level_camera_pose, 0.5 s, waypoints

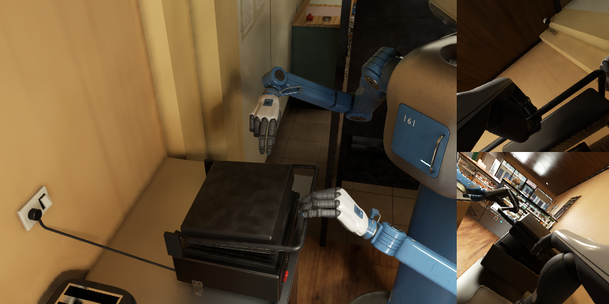R 97 975 1356, -10 94 -33, -27 -34 -90, 112, tips 21 -1 176, 34 133 178, 9 133 178, -14 57 94, -30 55 84. L 180 945 981, -94 20 27, 19 98 -6, 0, tips 22 -58 176, 31 -72 178, 7 -66 175, -18 -69 172, -41 -80 156. Camera 1229, -4 59 80, 100 7 0
R524744589490594467473466410112t500500500i500500500m500500500r500500500l500500500 L545736495406520527519598494000t500500500i500500500m500500500r500500500l500500500

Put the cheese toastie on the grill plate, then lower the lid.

R524744589490594467473466410113i500499500 L547745495406518528517598495000t502465484i497521491m499503498r501502499l504506498
